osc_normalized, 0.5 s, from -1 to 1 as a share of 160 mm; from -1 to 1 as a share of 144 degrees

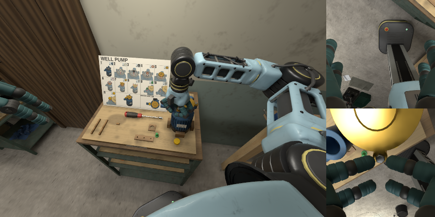R 388 -210 1006, 0 0 -100, -91 -42 0, 11, tips 19 -14 109, 19 14 109, -19 14 109, -19 -14 109. L 362 196 1205, 0 0 -100, 0 -100 0, 112, tips 19 66 131, 19 -66 131, -19 -66 131, -19 66 131. Base. Head -24 49. Camera 124 -32 1391, 60 -27 -75, -41 -91 0

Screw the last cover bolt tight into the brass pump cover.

[-0.004, -0.002, -0.001, 0.000, 0.000, 0.010, 0.84, 0.000, 0.014, 0.000, 0.000, -0.014, 0.000, 0.000, -0.016, 0.000, 0.000, 0.015, 0.003, 0.000, 0.000, 0.000, 0.000, 0.000, 0.000, -1.00, 0.000, 0.000, 0.000, 0.000, 0.000, 0.000, 0.000, 0.000, 0.000, 0.000, 0.000, 0.000, 0.000, 0.000, 0.000, 0.000, 0.000]
